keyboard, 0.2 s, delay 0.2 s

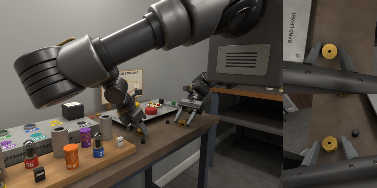R 185 291 754, -53 61 -59, -75 0 67, 52. L -1 292 661, 41 85 33, 62 0 -78, 43. Base. Camera 309, 0 21 98, 100 0 0

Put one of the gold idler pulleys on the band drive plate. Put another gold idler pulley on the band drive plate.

R> x52 L> x21
